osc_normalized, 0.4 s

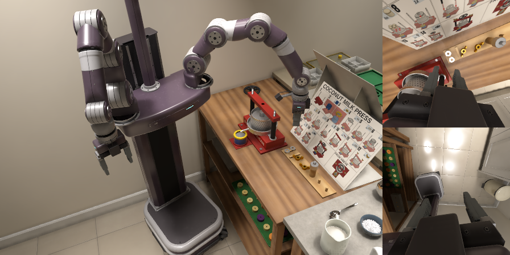R 281 -319 1098, 1 0 -100, -1 -100 0, 78. L 399 469 943, 0 0 -100, 65 -76 0, 35. Base. Camera 1081 -462 1831, -68 38 -63, 56 82 -11

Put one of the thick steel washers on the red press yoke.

[0.002, -0.001, -0.001, 0.000, 0.000, 0.000, -0.67, 0.009, -0.004, -0.494, -0.002, -0.003, 0.668, 0.26, 0.000, 0.000, -0.001]
